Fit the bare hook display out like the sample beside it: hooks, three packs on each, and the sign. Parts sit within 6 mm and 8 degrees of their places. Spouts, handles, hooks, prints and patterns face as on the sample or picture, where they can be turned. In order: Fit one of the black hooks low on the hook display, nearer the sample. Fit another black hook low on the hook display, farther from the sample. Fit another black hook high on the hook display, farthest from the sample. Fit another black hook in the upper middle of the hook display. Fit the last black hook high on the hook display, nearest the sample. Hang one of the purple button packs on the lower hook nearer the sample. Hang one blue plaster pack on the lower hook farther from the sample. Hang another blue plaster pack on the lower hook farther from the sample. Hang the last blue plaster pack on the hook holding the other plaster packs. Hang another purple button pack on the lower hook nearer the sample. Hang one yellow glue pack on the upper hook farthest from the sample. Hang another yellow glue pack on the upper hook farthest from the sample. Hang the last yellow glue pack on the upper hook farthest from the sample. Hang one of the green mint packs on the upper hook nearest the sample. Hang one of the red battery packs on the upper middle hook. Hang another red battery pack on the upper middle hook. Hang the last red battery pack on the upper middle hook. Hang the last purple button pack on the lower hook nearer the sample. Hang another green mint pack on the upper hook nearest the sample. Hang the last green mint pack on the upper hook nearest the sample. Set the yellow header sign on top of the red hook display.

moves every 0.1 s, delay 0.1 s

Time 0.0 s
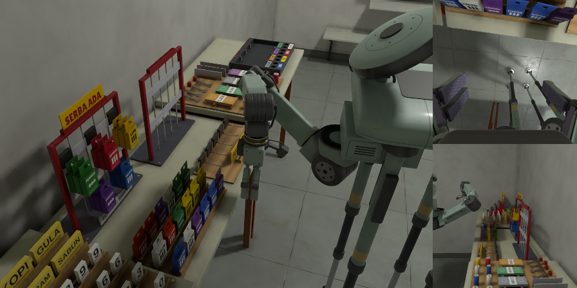C537 R526689453500600500523500597120e533657538

hold
B500498500
B500492500
B500483500
B500475500
B500469500
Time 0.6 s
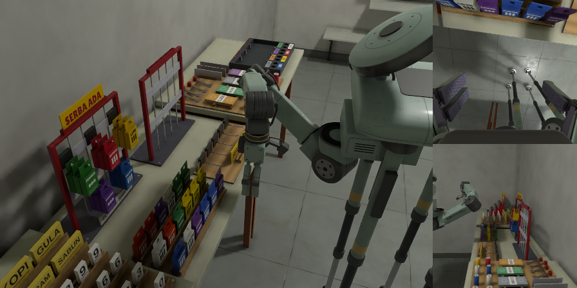C537 R527689459500600500523500597120e535657545

B500465500
B500463500
B500463500
B500465499
B500470499
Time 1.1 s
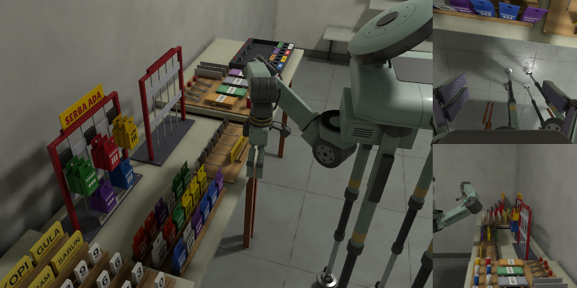C537 R532689479500600500523500597120e540657564

B500476500
B500483500
B500491500
hold
hold
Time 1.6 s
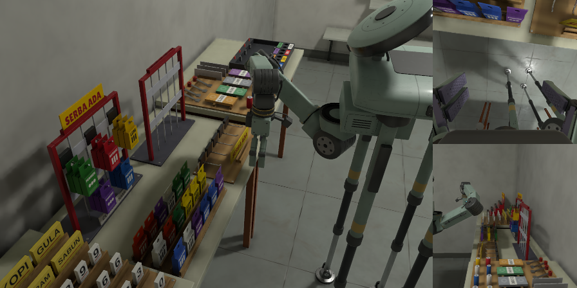C537 R534689487500600500523500597120e542657572

R496504507500500501460 B500500500
R492508517501501503460
R489513526501502504460
R485517532502502505460
R482520538502502506460e519520529
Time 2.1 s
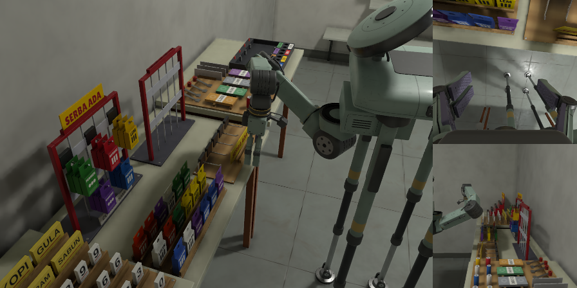C537 R530694495495600501525500597103e544660577

R481521542502502506460e533510532
R481522543502502506460e535510530
R481521541503502507460e535509526
R480522542503502507460e538507524
R480521542502503507460e534514522
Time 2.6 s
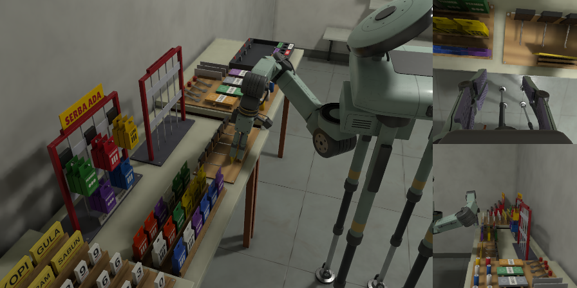C537 R518707520483598506529499596053e564669596

R481521541502503507465e528520519
R481522541503502507500
R480522541503502507500
R481522540502502506500
R483524535501502505500
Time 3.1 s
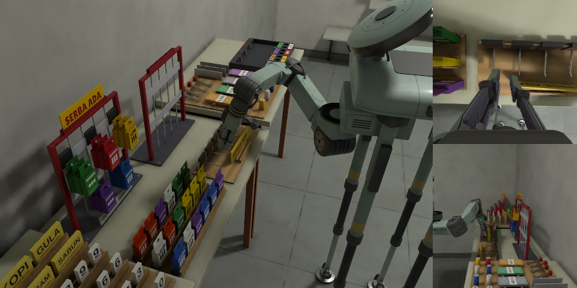C537 R507719543471595510533500594018e579682606

R485524528501501504500
R489522518
R494517508501501501500
R497509503
hold
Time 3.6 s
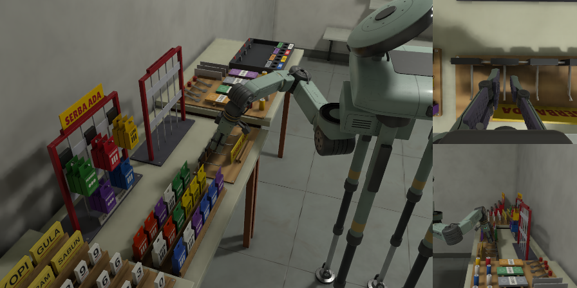C537 R502729551468594512535500594018e583689608

hold
hold
R500509499
R500518498
R500519499
R500514500
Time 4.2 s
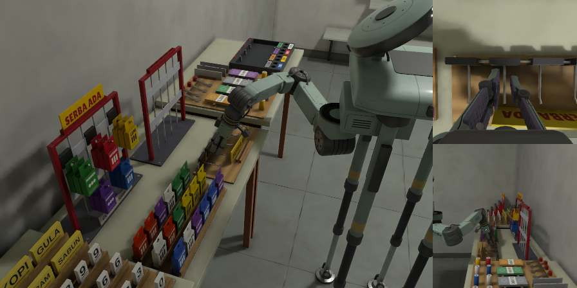C537 R502733551468594512535500594018e583691608

R500508500
R500503500
hold
R500500500500500500482
hold
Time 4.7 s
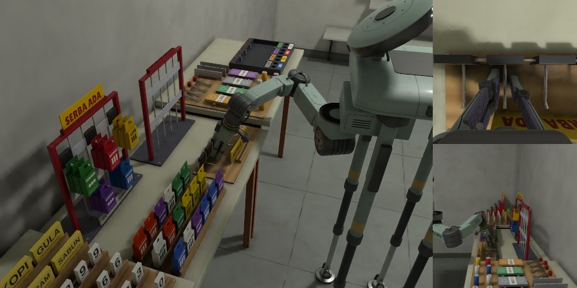C537 R502737551468594512535500594018e583693608

hold
hold
hold
hold
hold
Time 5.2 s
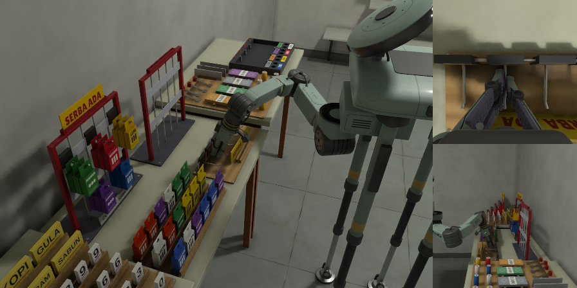C537 R502737551468594512535500594003e583693608

hold
hold
hold
R500491500
R500481500
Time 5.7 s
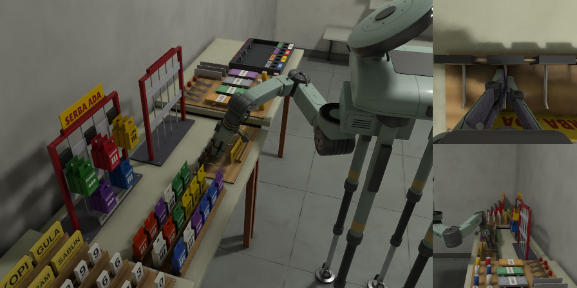C537 R502737551468594512535500594003e583693608

R498472501
R495466502
R486462504e490484496
R478463507500500500500
R469469510
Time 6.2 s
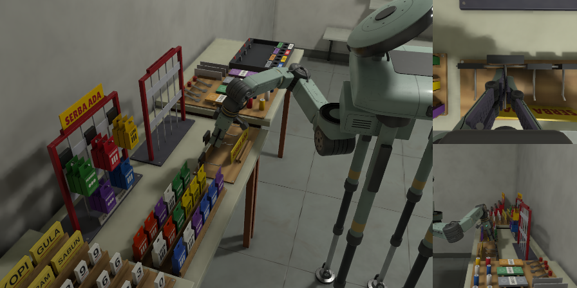C537 R498719552468594512535500594003e579683606

R463477513
R459482514
R457483515
R457484515
R459485514
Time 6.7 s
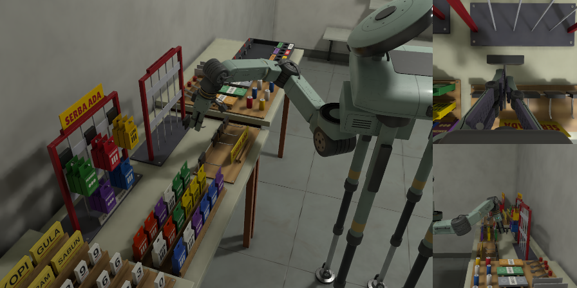C537 R477707560469594511535500594003e565677600

R461488514
R465491513500500500500
R473494510
R482498507
R490500504
